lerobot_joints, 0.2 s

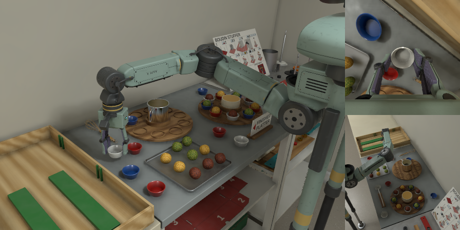R joints -3 107 -97 80 -72 86 -42, 661 402 873, 0 0 -100, 84 54 0, 53. Torso joints 613. Base. Camera -85 892 1445, 62 -64 -45, -71 -71 2
{"j1.pos": -2.7, "j2.pos": 106.6, "j3.pos": -96.9, "j4.pos": 79.7, "j5.pos": -72.3, "j6.pos": 86.4, "j7.pos": -41.7, "grip.pos": 45, "t1.pos": 612.9, "forward.pos": 0.0, "left.pos": 0.0, "turn_left.pos": 0.0}

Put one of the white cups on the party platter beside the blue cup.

{"j1.pos": 1.9, "j2.pos": 108.3, "j3.pos": -95.1, "j4.pos": 78.6, "j5.pos": -71.0, "j6.pos": 88.8, "j7.pos": -46.7, "grip.pos": 43, "t1.pos": 612.8, "forward.pos": -0.2, "left.pos": 0.1, "turn_left.pos": 0.0}
